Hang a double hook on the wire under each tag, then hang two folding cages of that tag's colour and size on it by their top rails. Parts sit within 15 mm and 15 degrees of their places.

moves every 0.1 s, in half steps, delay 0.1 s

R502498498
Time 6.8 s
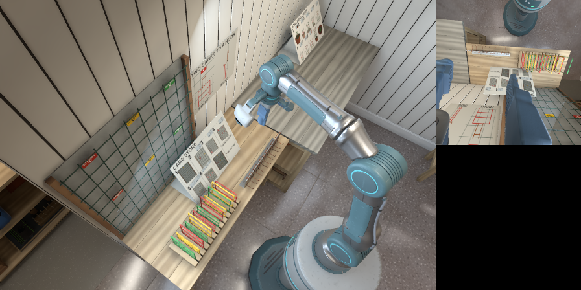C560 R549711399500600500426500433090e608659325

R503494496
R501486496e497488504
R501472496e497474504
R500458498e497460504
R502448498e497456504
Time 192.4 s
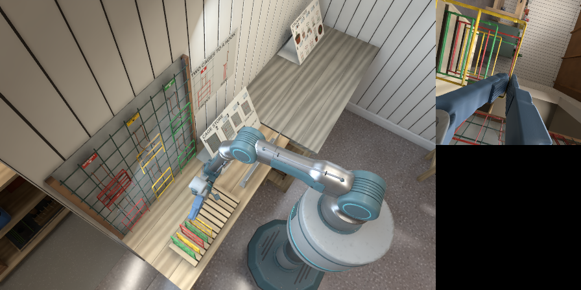C560 R480813336463510408494401492002e537719378

hold
R502472500
R502444500
R502420500
R504416503500500500500
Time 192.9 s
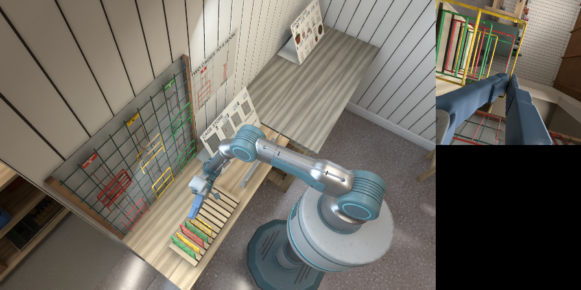C560 R480806336463510408494401491002e536710378

R498426520500510502500
R495442540500522502500
R490466553497534504500
R489482557497538504500
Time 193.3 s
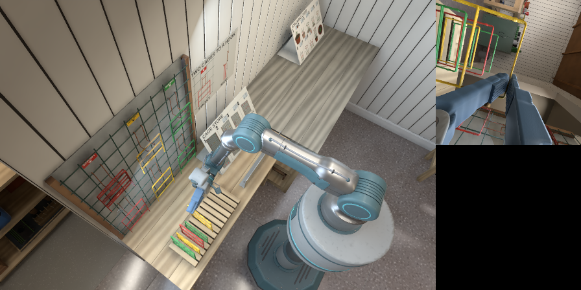C560 R479793341454510412494401492002e540697381

R487494557499540504500
R486496556500540502500
R486498552500540502500
R487498550500542502500
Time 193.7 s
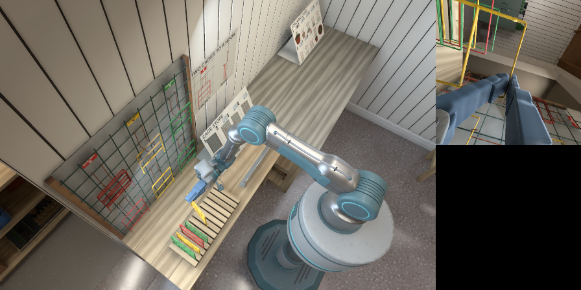C560 R476792353431508428494400494002e543695385

R485498548500542502500
R485498546499540504500
R484500544499540504500
R482502541500542502500
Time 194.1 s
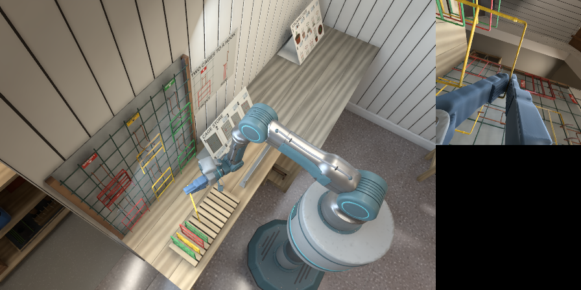C560 R473792363414506450495400496002e543695385

R483502538500542502500
R484500534499540504500
R482502531499540504500
R480502531499542504500
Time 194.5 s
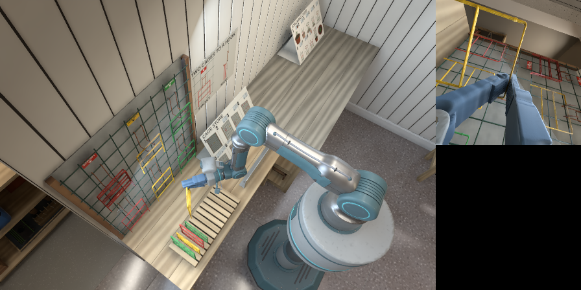C560 R469793370403504475496400498002e539696380

R481504527500542502500
R481504525500542502500
R481504527499542504500
R479504527499542504500
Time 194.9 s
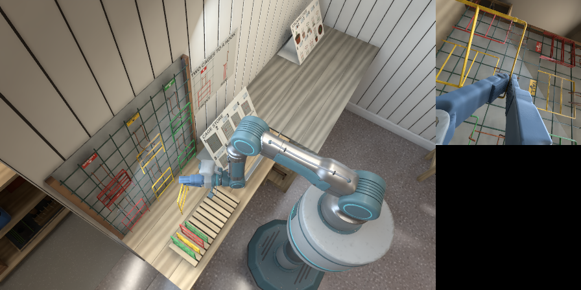C560 R465794376400503503497400499002e534698370

R476506528499540504500
R472506529497538504500
R473506527498530502500
R476504522498522502500
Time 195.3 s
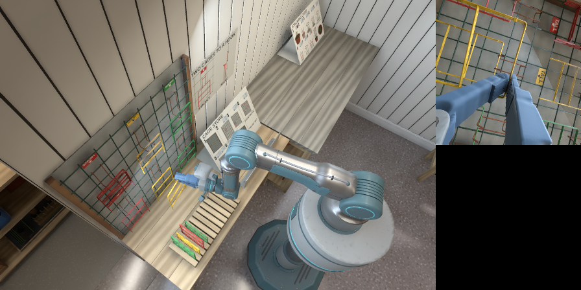C560 R459796383404500529500400500002e529702360

R487500514500514502500
hold
hold
hold
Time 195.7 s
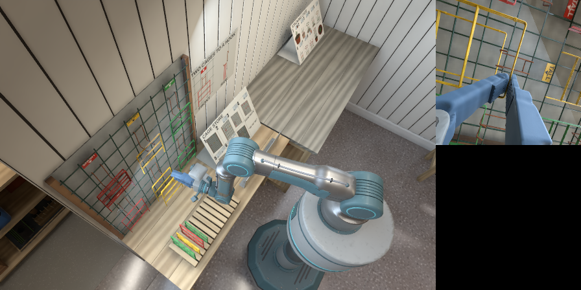C560 R457797385407500537500400500002e528703357

R486498512500502500500
R469498523
R459498533500504500500
R461498534498506500500
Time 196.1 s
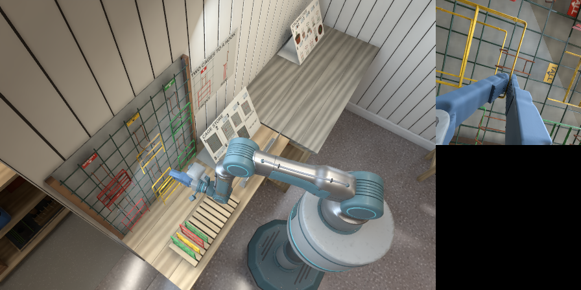C560 R452797388408500538500400500002e529704358

R473508524
R486520512
R497528504
R500526502
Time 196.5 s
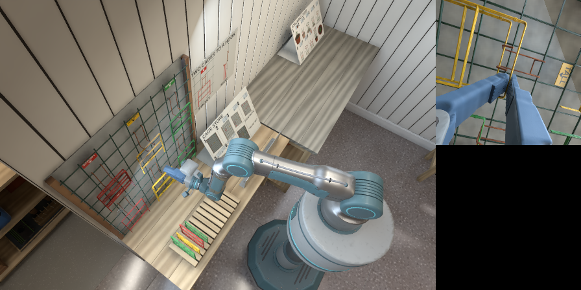C560 R447800392409500541500400500002e528709359

R497516506
R492506509
R492498509
hold
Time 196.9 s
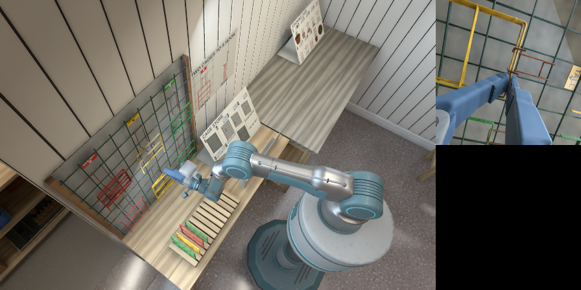C560 R445804393409500540500400500002e528712359

hold
hold
R504496501500500500511
R502494500
hold
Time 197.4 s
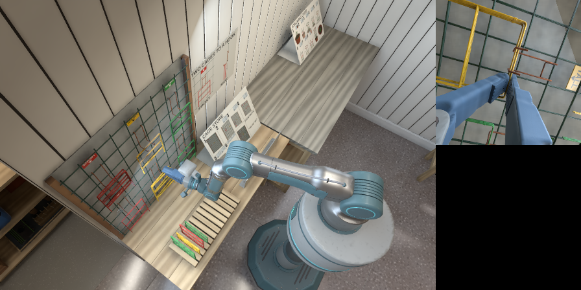C560 R445804393409500540500400500002e528712359

R502492498
hold
hold
hold
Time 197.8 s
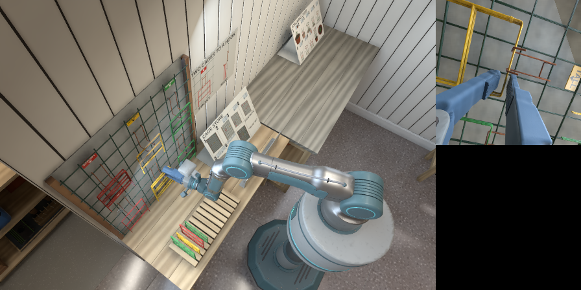C560 R445803393409500540500400500017e528711359

hold
hold
R523490488
R543480475
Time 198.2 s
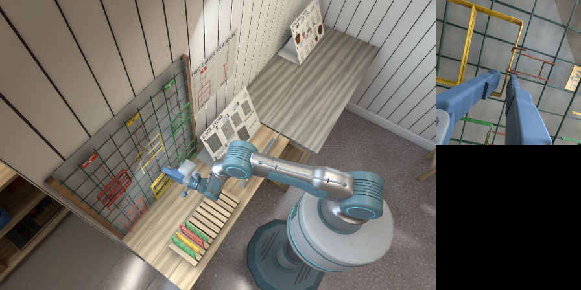C560 R445803393409500540500400500017e528710359

R556462463
R556448462502500502507
R554444459502492502500
R550454458500482500500
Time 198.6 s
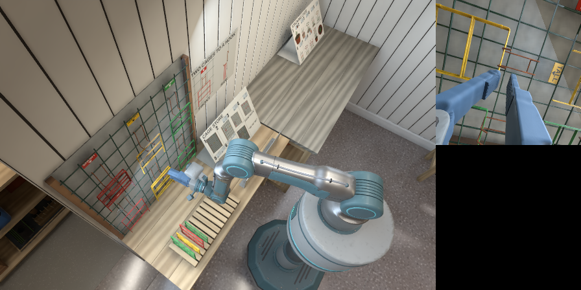C560 R456796386408500540500400500017e528700356

R540478461500472498500
R531502463500466498500
R525518464500462498500
R523522466500460500500
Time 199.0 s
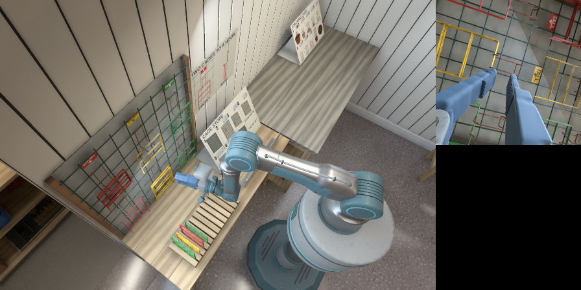C560 R463793378402502522498400500024e531698363

R523520466500458500500
R525520464500458498500
R525520464500458498500
R525520464500458498500
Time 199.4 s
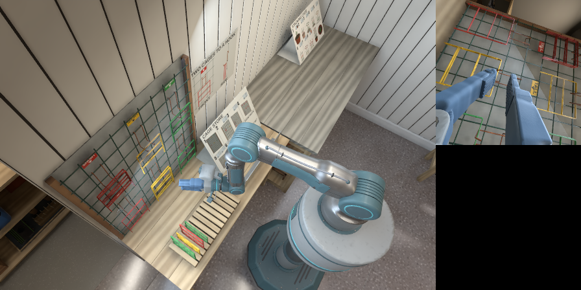C560 R467798371400503495497400499024e535701374

R525522464500458498500
R527522464501458496500
R527522464500460498500
R527520464500460498500
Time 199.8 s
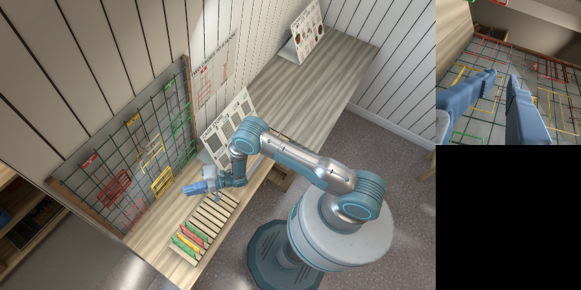C560 R472803364405505468495400498024e539705382

R527522464500458498500
R527522466503458496500
R527522466501460496500
R527522464500460498500
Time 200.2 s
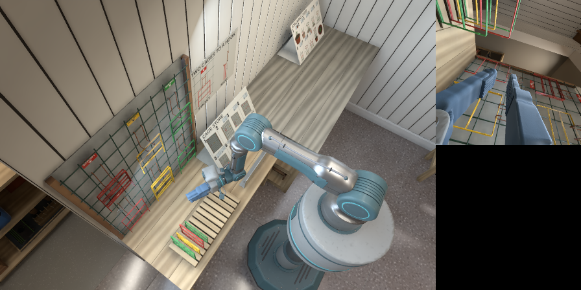C560 R476807357418507444494400496024e541710386

R527524464500460498500
R525526466500460498500
R523528464501460496500
R521530463501460496500
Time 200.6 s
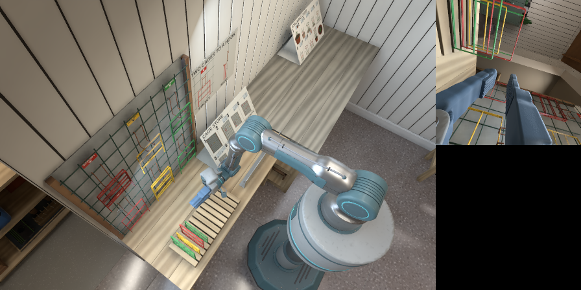C560 R481813350436508424494400494024e542716386

R517532464502462498500
R512534468502466498500
R505532472500472498500
R502526478500480498500
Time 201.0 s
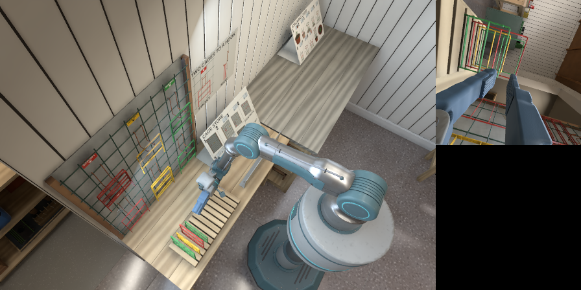C560 R484820343457510410494401492024e540726383

R500514488500490500500
R501502494500496500500
R502498498
hold
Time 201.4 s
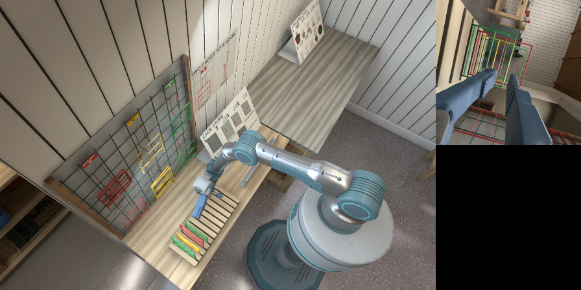C560 R484823341464510407494401492024e540730381

hold
R489498482
R476498463
R472500454
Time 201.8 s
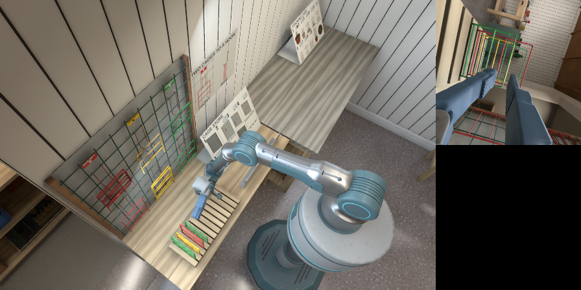C560 R481823338464510407494401492024e538730379

R475502459
R478502465
R481502470500502500476
R489504482
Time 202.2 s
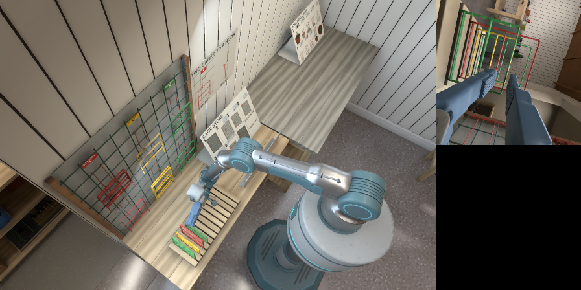C560 R476824330464510407494401492024e536731373

R499506492
hold
hold
hold
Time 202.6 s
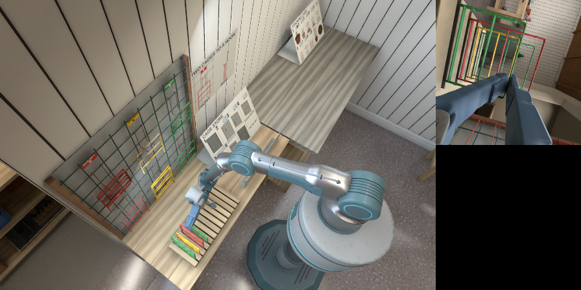C560 R476825329463510407494401492002e535733372

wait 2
R502470500
R502442500
R502418500
R506414503500500500500
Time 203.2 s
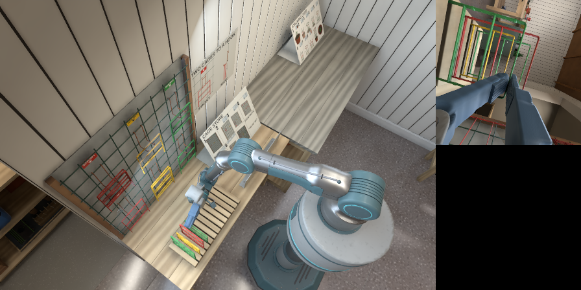C560 R475818329463510408494401492002e534723373

R511412516500508502500
R518414534500518502500
R523418551500530502500
R523424563497536504500
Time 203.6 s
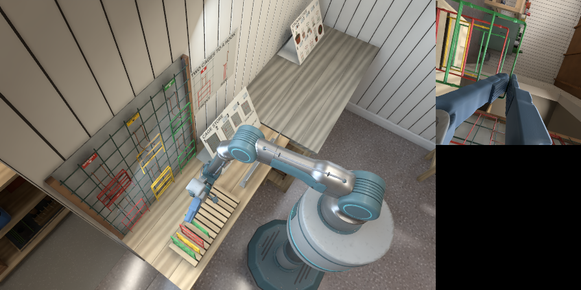C560 R478802334455510412494401492002e536703377

R521426571497538504500
R516424578497540504500
R513418582499540504500
R511416585499540504500
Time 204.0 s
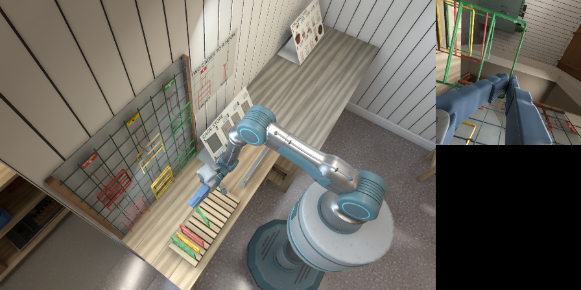C560 R481787349432508428494400494002e544687384

R508416587499540504500
R506416589499540504500
R506416587499540504500
R508416589500540502500
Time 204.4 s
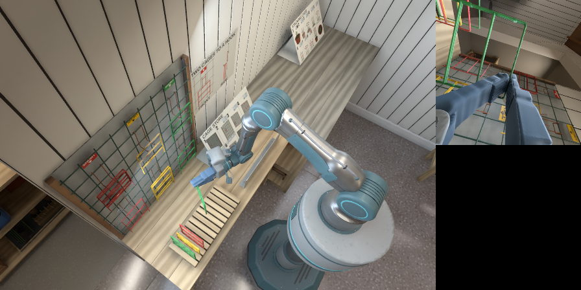C560 R483770366414506449495400496002e554671388

R508416589499542504500
R508414587499542504500
R508414587499540504500
R510414589499540504500
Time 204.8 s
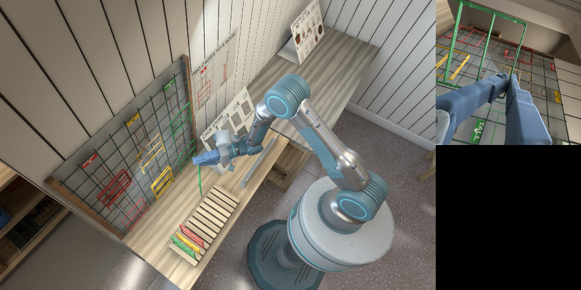C560 R484753385403505475496400498002e564656386

R510416589499542504500
R512416590499542504500
R510416587499542504500
R510416587499542504500
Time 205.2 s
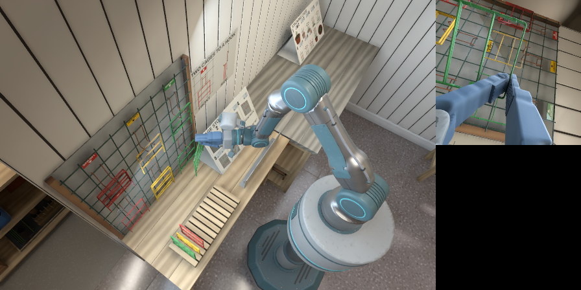C560 R486737403400502503498400499002e572643381

R503424584500540502500
R496436579500538502500
R486458563500532502500
R480478543500524502500
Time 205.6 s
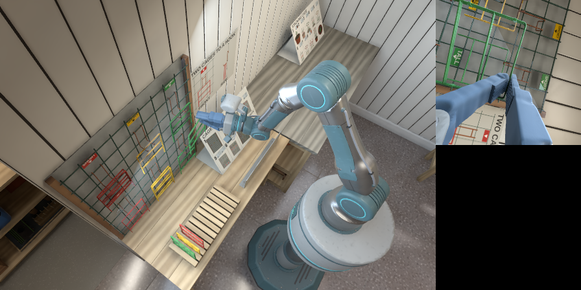C560 R487723420404501529499400500002e577636374

R484494521500514502500
hold
hold
hold
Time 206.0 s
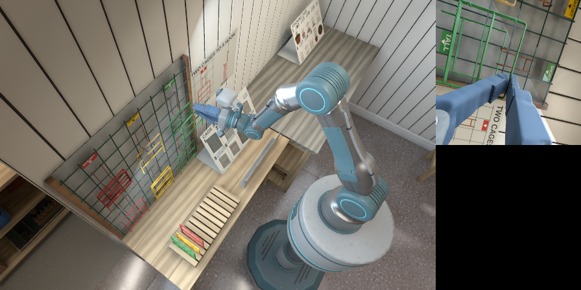C560 R484722424407500537500400500002e575636373

hold
hold
hold
R498498498
hold
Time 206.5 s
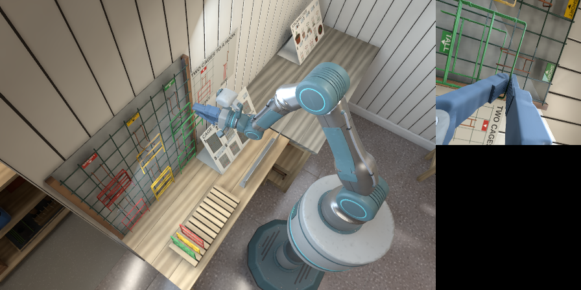C560 R484722424407500537500400500002e575636373

hold
R503496496
hold
hold
R486498508
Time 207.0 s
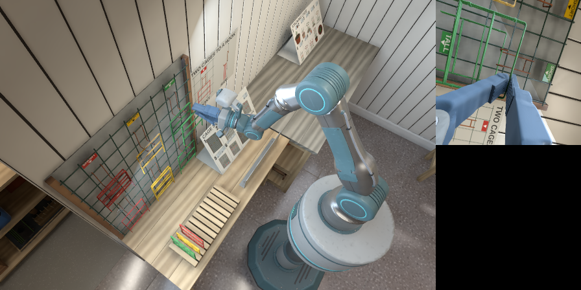C560 R484722424407500537500400500002e575636373

R468498519500502500500
R456498527500504500500
R456500527
R470510517500502500500
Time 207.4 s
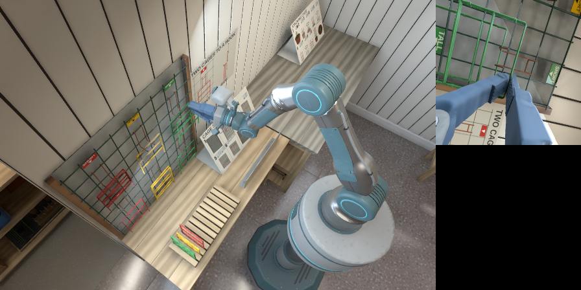C560 R477722428408500538500400500002e572640374

R486520510500502500500
R498526502
R500526500
R495518503
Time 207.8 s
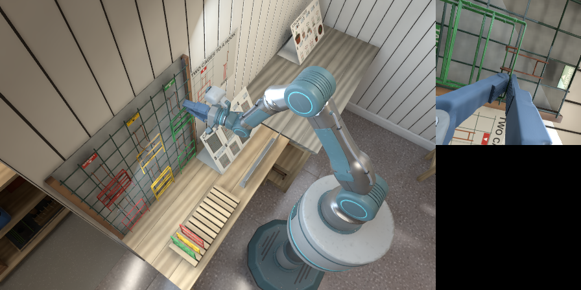C560 R474727430408500539500400500002e568644376

R491506506
R493498505
hold
R502498498
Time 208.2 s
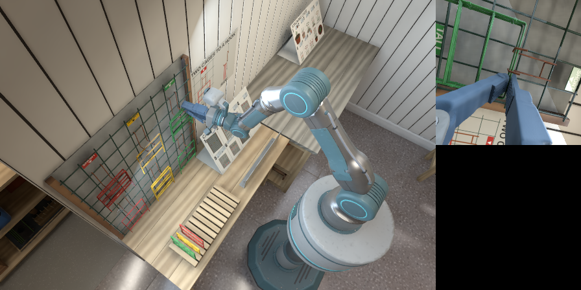C560 R472729432408500539500400500002e567645377

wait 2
R502496498500500500511
R502494498
hold
R502494498
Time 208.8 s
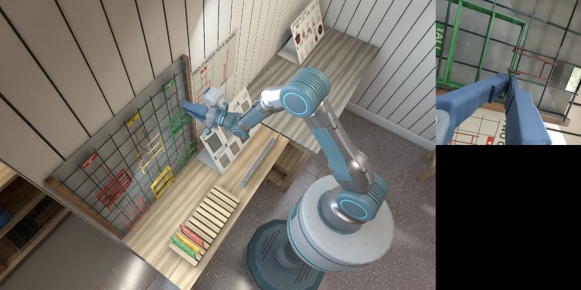C560 R472728432408500539500400500012e567645377

hold
hold
hold
hold
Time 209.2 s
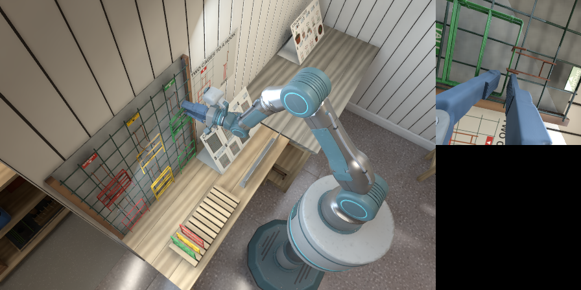C560 R472728432408500539500400500017e567645377

hold
hold
hold
R503496496
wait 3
R523490484
R547482468
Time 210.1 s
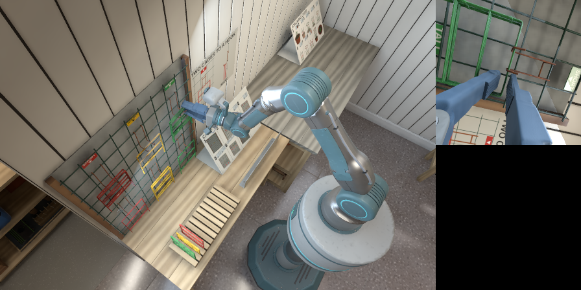C560 R472728432408500539500400500017e568644376

R566472453
R569476444500496500507
R554502431500486500500
R533534421500474498500
